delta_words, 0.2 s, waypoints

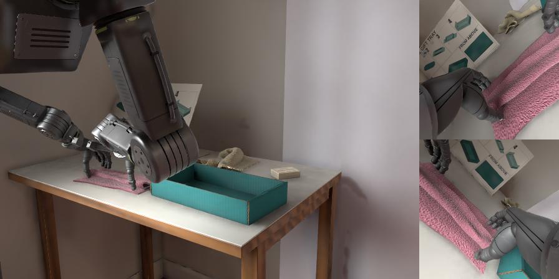R -193 318 999, 7 99 15, 44 -16 88, 59, tips 12 3 105, 18 75 106, 3 75 105, -11 76 102, -23 74 92. L -344 318 1111, 9 99 13, -57 16 -80, 59, tips 12 -3 105, 18 -76 105, 3 -75 105, -11 -76 102, -23 -77 91. Base. Camera 1082, 0 20 98, 100 1 0

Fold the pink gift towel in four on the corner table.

R down 3 tipnear 4 cw 1 tipleft 2 open 1t500499500i500499500m500500500r500499500l499503499 L down 3 near 1 tipnear 4 tipleft 3t500499500i500500500m500501500r500500500l500500500 B500500500
